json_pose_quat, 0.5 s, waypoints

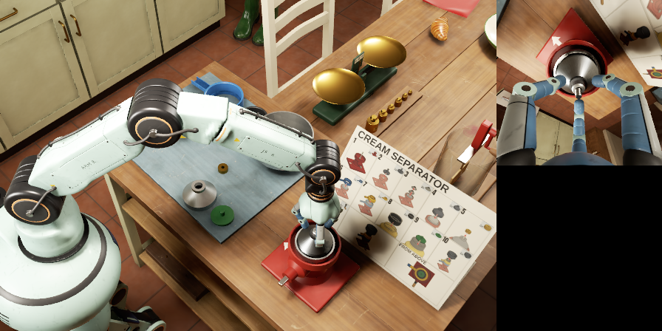R 392 -482 195, 2 -5 -100, 20 -98 6, 46, tips 0 -31 147, 27 15 146, -26 15 146. Base. Camera -224 -810 1303, 46 41 -78, 66 -75 0
{"arm": {"position": [0.392, -0.482, 0.195], "rotation": [0.027, 0.995, 0.098, 0.008], "gripper": 0.046, "thumb": [0.000, -0.031, 0.147], "index": [0.027, 0.015, 0.146], "middle": [-0.026, 0.015, 0.146]}, "base": [0.000, 0.000, 0.000]}

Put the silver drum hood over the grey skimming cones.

{"arm": {"position": [0.385, -0.413, 0.233], "rotation": [0.023, 0.995, 0.098, 0.006], "gripper": 0.055, "thumb": [0.000, -0.035, 0.147], "index": [0.031, 0.018, 0.146], "middle": [-0.031, 0.018, 0.146]}}
